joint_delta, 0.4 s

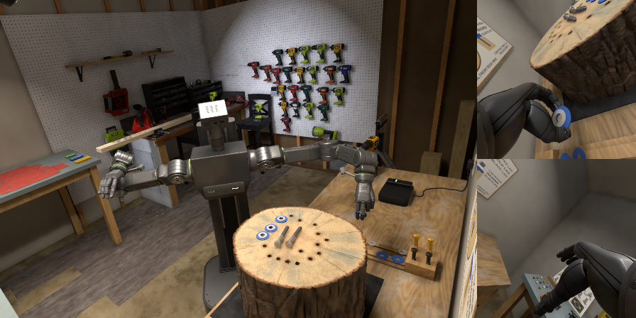R joints 148 103 -102 135 -110 66 -144, 420 -369 1100, 64 0 -77, 77 0 64, 81, tips 13 -10 103, 18 89 104, 3 90 105, -11 90 102, -24 88 86. L joints -31 91 43 89 106 -69 -26, 470 499 917, 1 0 -100, -91 41 0, 37, tips 13 -13 105, 20 -62 105, 6 -62 105, -8 -35 49, -18 -34 44. Torso joints 559. Base. Camera 1349 65 1566, -92 2 -38, 7 99 -12

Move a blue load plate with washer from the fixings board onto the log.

R500501500500500499500500t500500500 L506632527517563500608485t501492499i499504499m500504499r500500500l500500500 B500500500
